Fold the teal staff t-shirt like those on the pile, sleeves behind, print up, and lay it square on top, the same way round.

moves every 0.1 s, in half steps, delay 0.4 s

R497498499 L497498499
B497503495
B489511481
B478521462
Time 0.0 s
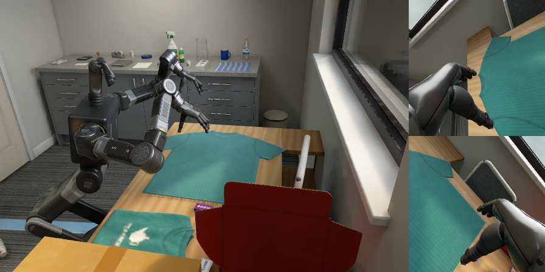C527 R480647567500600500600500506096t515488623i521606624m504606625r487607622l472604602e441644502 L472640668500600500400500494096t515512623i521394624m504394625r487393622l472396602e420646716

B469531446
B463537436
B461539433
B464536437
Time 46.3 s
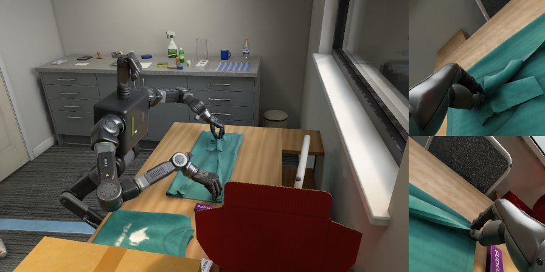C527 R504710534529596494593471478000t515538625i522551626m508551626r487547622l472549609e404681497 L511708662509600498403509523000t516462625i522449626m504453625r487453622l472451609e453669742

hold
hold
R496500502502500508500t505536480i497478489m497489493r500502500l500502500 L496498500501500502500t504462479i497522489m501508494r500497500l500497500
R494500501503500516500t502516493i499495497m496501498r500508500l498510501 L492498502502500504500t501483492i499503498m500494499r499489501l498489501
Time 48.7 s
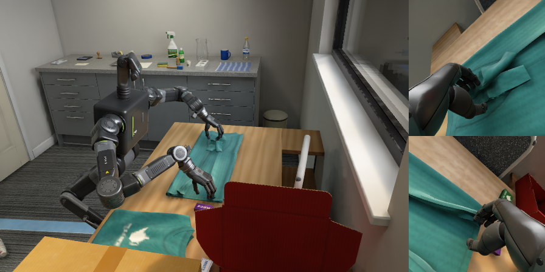C527 R489711538500600500597500477041t515519624i521574625m504575625r488575622l472577609e404676495 L503707664501600500403500523041t515481625i521426625m504425625r487425622l472423609e451667744

R478452506 L491456500
R478446506 L491450500
R480438505 L493446499
R482440504 L493446499
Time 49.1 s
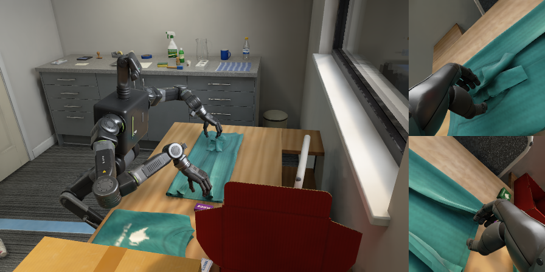C527 R484706539500600500597500477041t515519624i521574625m504575625r488575622l472577609e402674493 L501703664501600500403501523041t515481625i521426625m504425625r487425622l472423609e451664745

R488458503 L496462500
hold
hold
hold
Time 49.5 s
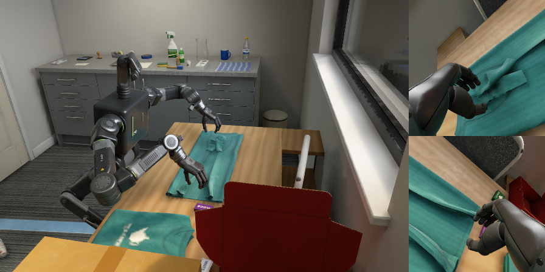C527 R481696540500600500597500477041t515519624i521574625m504575625r488575622l472577609e402670492 L499693664501600500403501523041t515481625i521426625m504425625r487425622l472423609e453662744

hold
hold
B500497501
B498488504
B497474509
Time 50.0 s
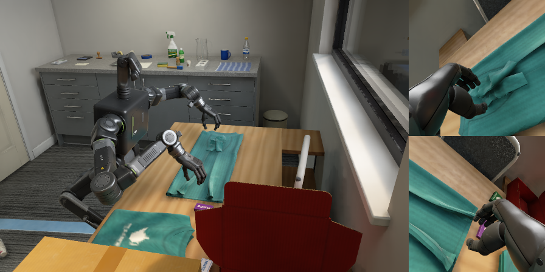C527 R480694540500600500597500477041t515519624i521574625m504575625r488575622l472577609e403669492 L499691664501600501403500523041t515481625i521426625m504425625r487425622l472423609e453661744

L495496494500500500500 B495460514
B494448518
B493440520
B493436522
B492435523
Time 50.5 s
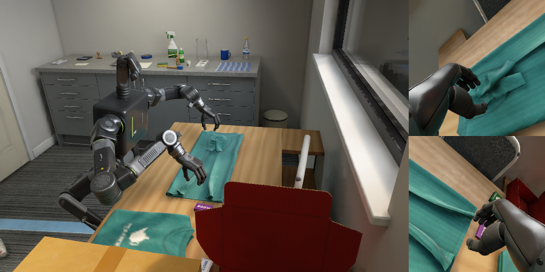C527 R480694537500600499598500478041t515519624i521574625m504575625r488575622l472577609e402669484 L497692661500600500402500521041t515481625i521426625m504425625r487425622l472423609e448661737

B493438522
B493444519
B494453516
B495464513
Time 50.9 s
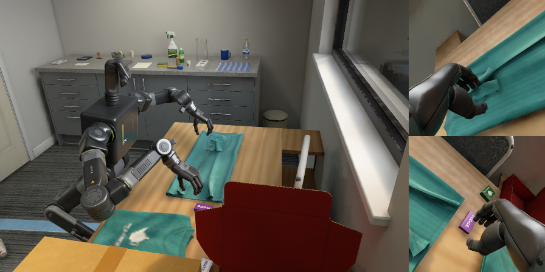C527 R476694518500600500599500484041t515519624i521574625m504575625r488575622l472577609e403669461 L486691643500600500401500516041t515481625i521426625m504425625r487425622l472423609e432661716

B498478508
R501496506 L501500506
hold
hold
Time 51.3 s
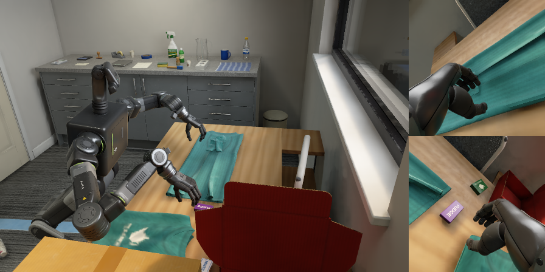C527 R474694502500600500599500489041t515519624i521574625m504575625r488575622l472577609e404669444 L477691627500600501401500511041t515481625i521426625m504425625r487425622l472423609e421661700

hold
hold
hold
hold
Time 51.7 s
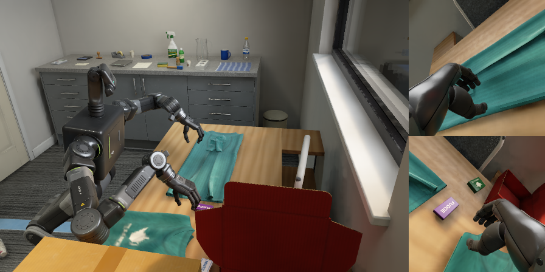C527 R475694500500600500600500490041t515519624i521574625m504575625r488575622l472577609e405669442 L476691626500600500400500510041t515481625i521426625m504425625r487425622l472423609e419661698

hold
R496496506500496500500t500501500r500499500l500498500 L505496491500506500500t500498500i500501500m500501500r500501500l500502500
R492496512500494500500t500503500i500499500r500498500 L509496481500512500500m500502500
R490494516500490500500t501513498i500494499m500497500 L514494469500518500500
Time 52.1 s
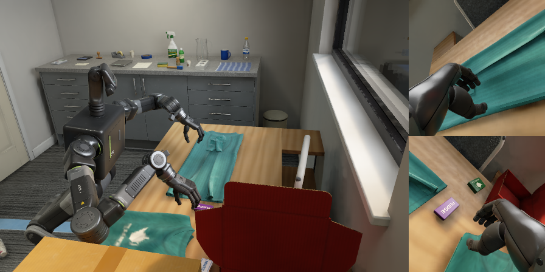C527 R474694500500600500600500490041t515519624i521574625m504575625r488575622l472577609e404669442 L476691625500600500400500510041t515481625i521426625m504425625r487425622l472423609e420661698

R489494518500488500500t500503500i500499500m500500501 L516494464500520500500r500501500
R486492522500484500500t501511498i500494499m500496500 L520492458500522500500
R486492526500484500500t499494501i500502501m500499500 L523494454500526500500
R485492529500482500500 L525494449500528500500
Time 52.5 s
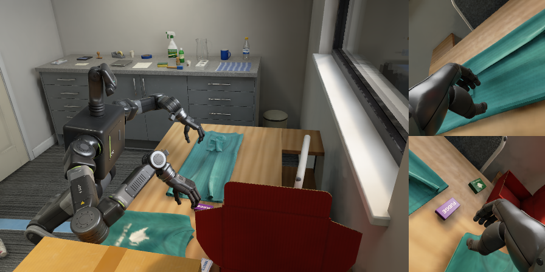C527 R474693501500600500600500493039t515521624i521574625m504575625r488574622l472576609e404669442 L477691623500600500401500514038t515480625i521427625m504427625r487426622l472424609e423662696

R484494532500482500500m500501500 L526494446499530498500
R482494533500478500500 L526492442499532498500
R481494535500478500500 L527494439499534498500
R482494537500478500500 L526494437500536500500
